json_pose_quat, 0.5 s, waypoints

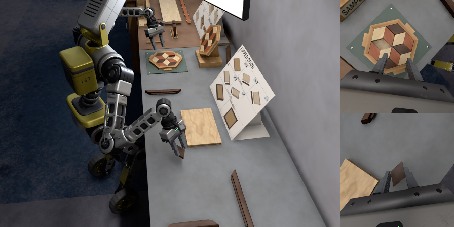R 131 -570 923, 13 -41 -90, -95 -31 1, 37. L 488 167 941, 3 -43 -90, -100 -8 0, 51. Base. Camera -360 -1220 1897, 41 60 -69, 83 -56 0
{"right": {"position": [0.131, -0.570, 0.923], "rotation": [0.133, 0.789, -0.574, 0.177], "gripper": 0.037}, "left": {"position": [0.488, 0.167, 0.941], "rotation": [0.153, 0.715, -0.662, 0.163], "gripper": 0.051}, "base": [0.000, 0.000, 0.000]}

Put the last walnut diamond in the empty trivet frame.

{"right": {"position": [0.246, -0.509, 0.925], "rotation": [0.115, 0.830, -0.511, 0.190], "gripper": 0.031}, "left": {"position": [0.482, 0.182, 0.943], "rotation": [0.148, 0.731, -0.645, 0.167]}}
